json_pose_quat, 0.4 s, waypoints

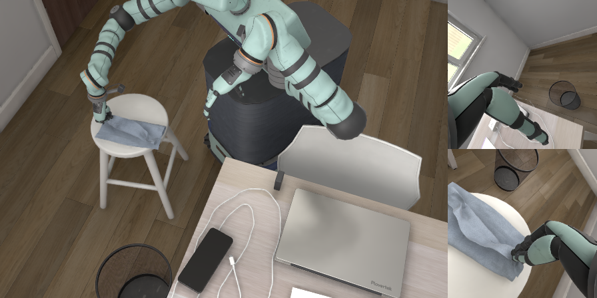R 600 -196 529, -39 -29 -87, 74 47 -48, 0, tips 12 35 105, 19 38 104, 4 41 106. L 464 315 1009, 0 0 -100, -100 0 0, 81, tips 13 10 103, 18 -89 104, 3 -90 105. Camera 868 867 1846, -33 -45 -83, -81 59 0
{"right": {"position": [0.600, -0.196, 0.529], "rotation": [0.107, -0.462, -0.851, 0.226], "gripper": 0.000, "thumb": [0.012, 0.035, 0.105], "index": [0.019, 0.038, 0.104], "middle": [0.004, 0.041, 0.106]}, "left": {"position": [0.464, 0.315, 1.009], "rotation": [0.000, -0.707, 0.707, 0.001], "gripper": 0.081, "thumb": [0.013, 0.010, 0.103], "index": [0.018, -0.089, 0.104], "middle": [0.003, -0.090, 0.105]}}

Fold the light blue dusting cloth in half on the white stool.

{"right": {"position": [0.634, -0.196, 0.484], "rotation": [0.125, -0.399, -0.866, 0.275], "thumb": [0.015, 0.053, 0.098], "index": [0.016, 0.029, 0.100], "middle": [0.004, 0.034, 0.102]}}
